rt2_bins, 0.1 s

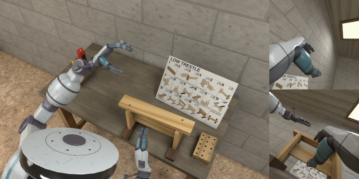R 516 3 117, 95 32 -5, 1 11 99, 98, tips 21 -1 153, 30 117 155, 5 118 155. L 655 191 473, -1 -100 1, -71 0 -71, 90, tips 21 -3 153, 29 -113 155, 6 -113 155. Base. Camera 7 -301 1222, 53 36 -77, 52 -85 -4

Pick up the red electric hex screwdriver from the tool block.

0 136 126 125 131 132 115 45 128 128 128 128 128 128 128 128 128 128 128 128 128 128 128 63 128 128 128 128 128 128 128 128 128 128 128 128
